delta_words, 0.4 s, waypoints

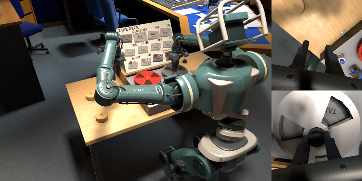R 253 720 1249, 0 100 0, -67 0 -74, 29. L -115 585 938, 0 100 1, 55 0 84, 32. Base. Camera 838, -1 59 81, 100 2 0

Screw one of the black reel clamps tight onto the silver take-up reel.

R right 0 cw 48 close 29 L tipaway 0 B500500500
